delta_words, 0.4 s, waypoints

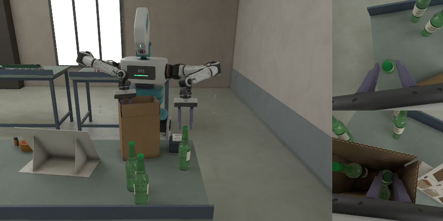R -227 573 1463, 12 92 -37, -95 0 -32, 29. L 118 586 1344, 1 92 -39, -100 0 -2, 50. Base. Camera 1592, 0 34 94, 100 -1 0

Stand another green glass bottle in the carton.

R down 4 away 1 tipaway 0 close 29 L right 0 B500500500
